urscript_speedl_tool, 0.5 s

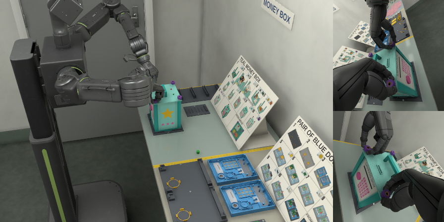R -71 906 1367, -1 100 -1, 69 2 72, 13, tips 12 27 104, 20 54 105, 5 52 105, -8 34 52, -17 33 47. L -101 905 1504, -2 100 2, -66 -3 75, 13, tips 14 -27 104, 20 -52 106, 5 -53 105, -8 -34 52, -17 -33 46. Base. Camera 1092, -1 58 82, 100 2 0

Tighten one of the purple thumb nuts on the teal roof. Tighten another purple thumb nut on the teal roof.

speedl(in_tool([0.001, 0.001, 0.000, -0.01, -0.01, 1.08]), a=5) # right
rq_move(255) # right
set_thumb([0.000, 0.000, 0.000]) # right
set_index([0.000, 0.000, 0.000]) # right
set_middle([0.000, 0.000, 0.000]) # right
set_ring([0.000, 0.000, -0.006]) # right
set_little([-0.001, 0.002, -0.006]) # right
speedl(in_tool([-0.001, -0.001, 0.000, 0.02, -0.01, 1.12]), a=5) # left
rq_move(255) # left
set_thumb([-0.002, 0.000, 0.000]) # left
set_index([0.000, 0.002, 0.000]) # left
set_middle([0.000, 0.000, 0.000]) # left
set_ring([0.000, 0.000, -0.005]) # left
set_little([-0.001, 0.000, -0.004]) # left
set_base([0.000, 0.000, 0.000])
